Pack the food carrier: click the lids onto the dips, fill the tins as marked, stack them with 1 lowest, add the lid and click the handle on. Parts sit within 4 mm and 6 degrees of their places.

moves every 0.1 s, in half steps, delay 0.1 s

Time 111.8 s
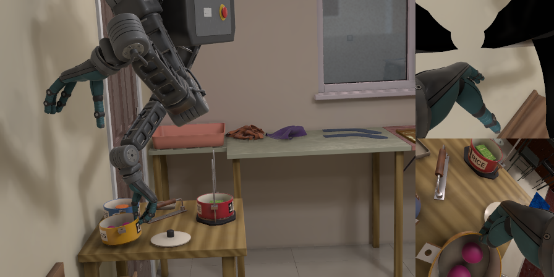C510 R441644702467594494593534515000t514540624i519553625m504554625r487548622e469539760 L428537555477597511587526459096t515512623i521394624m504394625r488393622e483541608

R578440558499506502500t504528487
R580438557499506502500
R577438556499506502500i500480491r501500500
R578440558501506502500
R578440558501506502500
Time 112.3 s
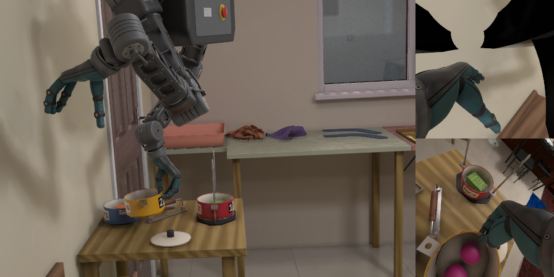C510 R461629717467594496594534509000t515540624i522553626m505554624r488547621e483531785 L428537555477597511587526459096t515512623i521394624m504394625r488393622e483541608

R578440558501506502500
R578440558499506502500
R578440558499506502500
R578440560501506502500
R581444555501506502500
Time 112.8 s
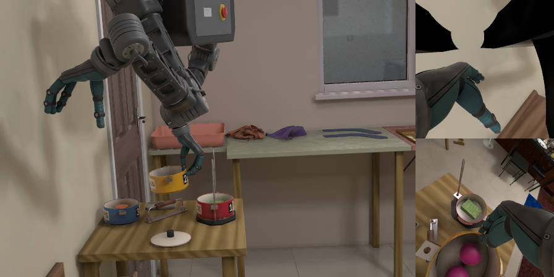C510 R482613733467594497594533504000t515539624i522553626m505554624r489548621e501517802 L428537555477597511587526459096t515512623i521394624m504394625r488393622e483541608

R588450549501506502500
R598458540501506502500
R602464532501506502500
R603476520499506502500
R596484511499506504500
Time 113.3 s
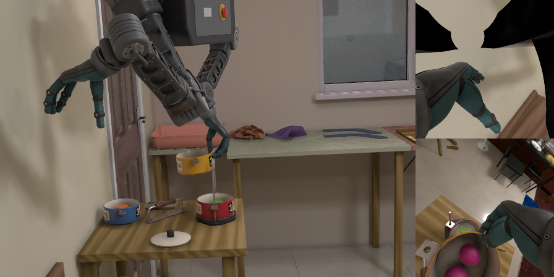C510 R506604743467594499594533499000t515539624i522553626m505554624r489548621e521500810 L428537555477597511587526459096t515512623i521394624m504394625r488393622e483541608

R578492504
R552494500501502502500
R525498499
hold
hold
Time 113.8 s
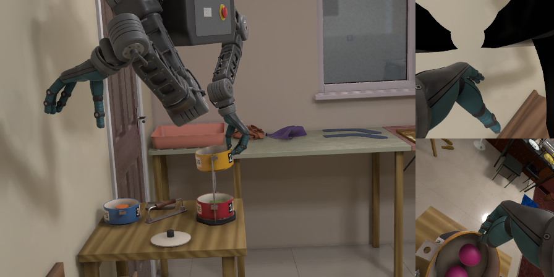C510 R519603743467594500594533497000t515539624i522553626m505554624r489548621e527496810 L428537555477597511587526459096t515512623i521394624m504394625r488393622e483541608

R500498500499500504500
hold
hold
R498496501500502508500t504528487i497481491m500491495r499499499
R499494502499506513500
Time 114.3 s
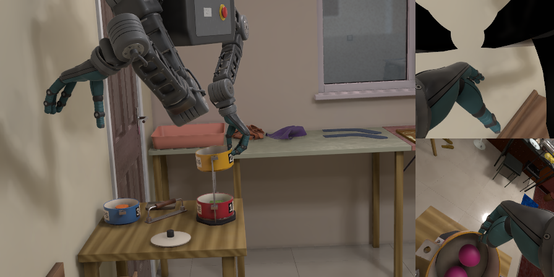C510 R518603743465594500593535496000t515539624i522553626m504554624r488548621e528496810 L428537555477597511587526459096t515512623i521394624m504394625r488393622e483541608

R501494502497506513500
R499496502497506513500
R498496501
Rr501498499
hold
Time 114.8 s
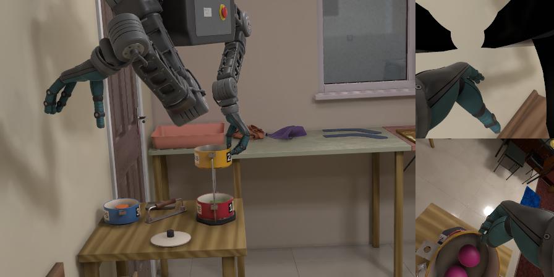C510 R518602743458591500591541492000t516539624i522553626m504553624r488547620e530493810 L428537555477597511587526459096t515512623i521394624m504394625r488393622e483541608

hold
R501506502
R499516502501498504500
R498520501
R498518501501500504500
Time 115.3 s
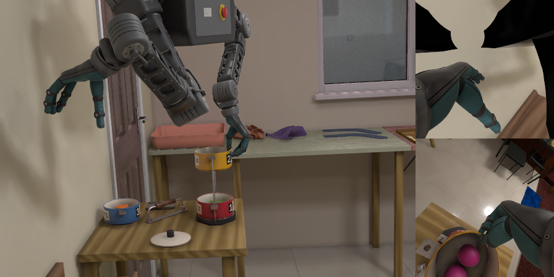C510 R518606744458591500591542493000t516539624i522553626m504553624r488546620e529496809 L428537555477597511587526459096t515512623i521394624m504394625r488393622e483541608

R501510502
hold
hold
R500516500
R500538500
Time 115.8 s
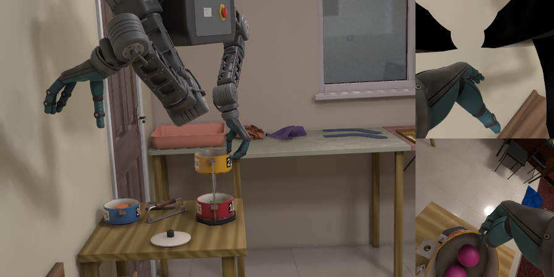C510 R518609744458591500590542493000t516539624i522553626m504553624r488546620e528498809 L428537555477597511587526459096t515512623i521394624m504394625r488393622e483541608

R498564499501498504500t502527487r500499500
R500582500
R500584500
R500572500
R499550502
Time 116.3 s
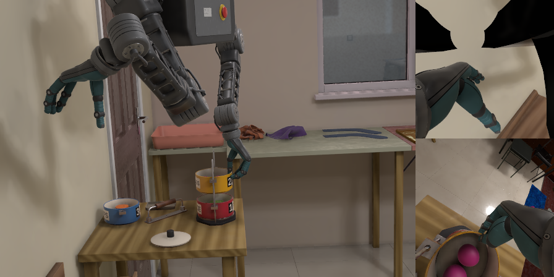C510 R518629743457590500590543494000t516539624i522553626m504553624r488546621e521511804 L428537555477597511587526459096t515512623i521394624m504394625r488393622e483541608

R501530502501498502500
R501520502
R500516500
R500508500
hold
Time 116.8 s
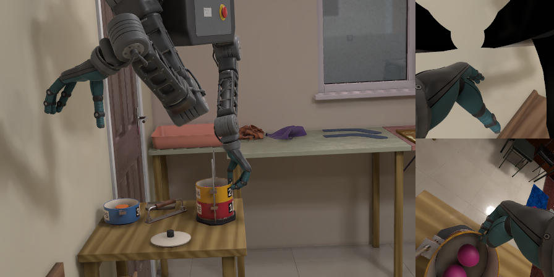C510 R518635743458591500590542494000t516539624i522553626m504553624r488546620e520515802 L428537555477597511587526459096t515512623i521394624m504394625r488393622e483540608

hold
hold
R498502501500500500500t501514495i498490496m501496498
R498500501t499500500i500499500m500499500
Rt500498500i500502500m500502500r500502500
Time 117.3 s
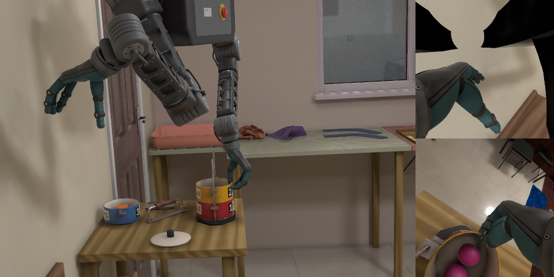C510 R518635743459591500591541494000t516538624i522553626m504553624r488546620e519515802 L428537555477597511587526459096t515512623i521394624m504394625r488393622e483541608

R500496500t500497500i501504500m499505500r500505500
R500480500t500493500i501514501m500510501r500511500
R500460500500498500500t500493499i500512499m500507501r500515501
R501432502501496498500t500496500i499505499m500505501
R494410502501494498500r499507501
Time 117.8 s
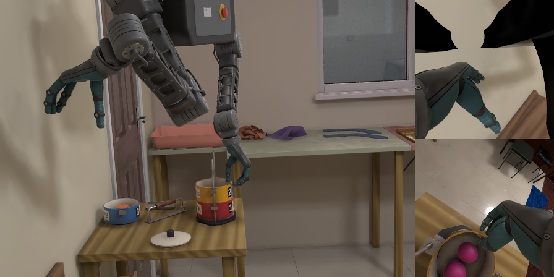C510 R517627744459591500591541496019t516530624i522566625m504562625r488561621e522510804 L428537555477597511587526459096t515512623i521394624m504394625r488393622e483541608

R476402502499492498500t499500500i499498500
R450412505499490498500e498452523
R419448507501490498500
R399488511501490498500
R391520511501492498500
